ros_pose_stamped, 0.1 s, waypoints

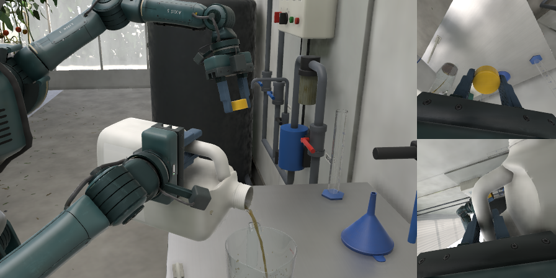R 491 -137 300, 50 87 1, -3 3 -100, 24. L 602 140 292, 19 -26 -95, 83 55 1, 46. Camera 477 -786 537, 6 94 -33, 100 -6 0
right_pose: {position: {x: 0.4907, y: -0.1372, z: 0.2998}, orientation: {x: -0.675, y: 0.197, z: -0.168, w: 0.691}}
right_gripper: {position: 0.0241}
left_pose: {position: {x: 0.6023, y: 0.1397, z: 0.2916}, orientation: {x: 0.468, y: 0.868, z: -0.073, w: 0.146}}
left_gripper: {position: 0.0461}

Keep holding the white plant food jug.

right_pose: {position: {x: 0.4898, y: -0.1370, z: 0.3032}, orientation: {x: -0.671, y: 0.200, z: -0.166, w: 0.694}}
right_gripper: {position: 0.0005}
left_pose: {position: {x: 0.6002, y: 0.1404, z: 0.2933}, orientation: {x: 0.472, y: 0.867, z: -0.069, w: 0.142}}
left_gripper: {position: 0.0370}
